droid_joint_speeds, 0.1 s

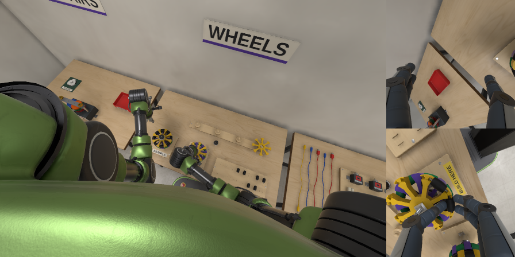R joints -67 0 82 -40 -88 -80, 289 90 113, 0 0 -100, -88 48 0, 12, tips 0 -15 145, 12 14 147, -12 14 147. L joints 24 0 101 0 -106 0, 488 405 217, 51 23 -83, -75 -34 -56, 126, tips 0 75 145, 12 -74 147, -12 -74 147. Torso joints 832. Base. Camera 90 18 1034, 39 11 -91, 27 -96 0

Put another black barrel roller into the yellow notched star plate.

[0.00, 0.00, 0.00, 0.00, 0.00, 0.00, 0.88, 0.000, -0.023, 0.002, 0.000, 0.022, 0.001, 0.000, 0.022, 0.001, 0.00, 0.00, 0.00, 0.00, 0.00, 0.00, 0.00, 0.000, 0.000, 0.000, 0.000, 0.000, 0.000, 0.000, 0.000, 0.000, 0.000, 0.000, 0.000, 0.00]
